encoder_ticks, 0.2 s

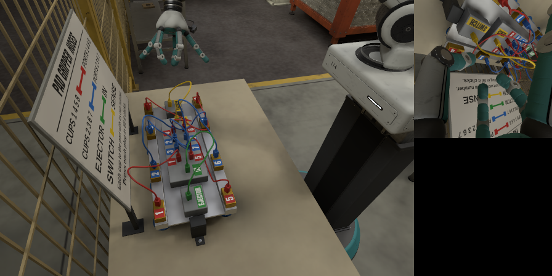R joints 35 47 75 34 72 -121, 636 -241 241, 17 53 -83, 27 79 55, 44, tips 0 -30 147, 112 -36 130, 17 24 146, -17 24 146, -111 -36 131. Torso joints 806. Base. Camera 695 518 668, -16 -67 -73, -97 22 1
2447,2583,2903,2433,2867,667,44,0,-30,147,112,-36,130,17,24,146,-17,24,146,-111,-36,131,806,0,0,2048

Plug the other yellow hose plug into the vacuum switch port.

2460,2493,2984,2389,2840,711,48,0,-31,147,113,-37,128,18,25,146,-18,25,146,-113,-37,129,806,0,0,2048
